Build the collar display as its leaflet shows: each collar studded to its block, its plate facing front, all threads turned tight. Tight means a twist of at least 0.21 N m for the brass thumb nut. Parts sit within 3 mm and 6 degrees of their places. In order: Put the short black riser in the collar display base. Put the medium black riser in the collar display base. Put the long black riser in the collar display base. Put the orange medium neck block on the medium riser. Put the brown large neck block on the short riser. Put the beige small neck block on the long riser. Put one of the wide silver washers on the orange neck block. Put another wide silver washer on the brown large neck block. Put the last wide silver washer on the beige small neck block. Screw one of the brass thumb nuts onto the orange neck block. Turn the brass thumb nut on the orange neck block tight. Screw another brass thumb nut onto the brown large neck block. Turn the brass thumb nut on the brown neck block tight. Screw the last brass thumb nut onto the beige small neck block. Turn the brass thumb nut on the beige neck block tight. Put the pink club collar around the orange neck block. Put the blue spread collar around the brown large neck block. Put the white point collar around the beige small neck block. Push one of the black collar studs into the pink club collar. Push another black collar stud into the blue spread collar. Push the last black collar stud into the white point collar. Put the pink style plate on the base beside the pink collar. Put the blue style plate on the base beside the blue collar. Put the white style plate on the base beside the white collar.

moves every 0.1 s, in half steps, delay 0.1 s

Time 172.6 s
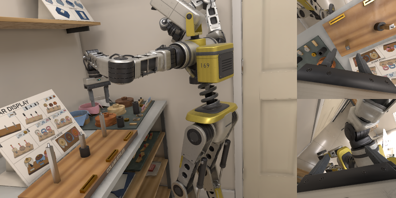C514 R568514598568564465535430438110e597452620 L442563511500600500419500442061e478519447

L527536591
L525544589
L525548587502502500500
L525550585
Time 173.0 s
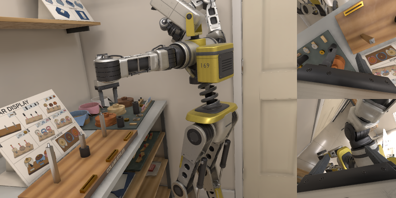C514 R568514598568564465535430438110e597452620 L448571531499600500418499443061e465518459

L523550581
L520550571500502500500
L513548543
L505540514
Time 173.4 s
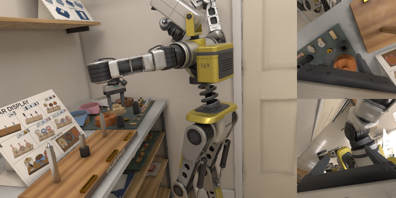C514 R568514598568564465535430438110e597452620 L453582547500600500417499444061e454521474

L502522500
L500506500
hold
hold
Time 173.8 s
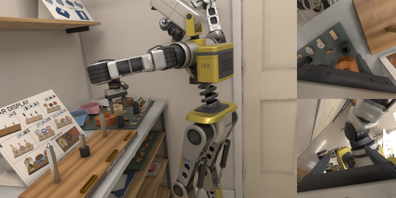C514 R568514598568564465535430438110e597452620 L453586548499600500417500444061e453523476

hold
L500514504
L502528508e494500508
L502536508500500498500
